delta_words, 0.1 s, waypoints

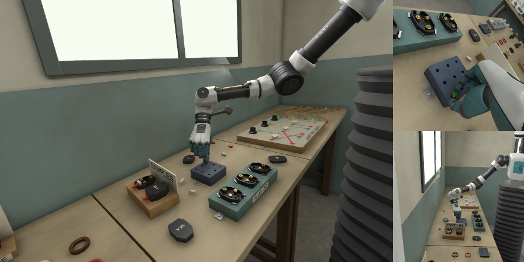R 9 325 666, 0 100 0, -23 0 -97, 9, tips 15 29 124, 15 64 125, 6 43 74, -10 41 66, -22 39 60. Base. Camera 375, -3 30 95, 100 9 0

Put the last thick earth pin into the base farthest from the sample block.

R right 1 up 1 tipaway 0 open 1t500500500i500500500m500500500r500500500l500500500 B500500500
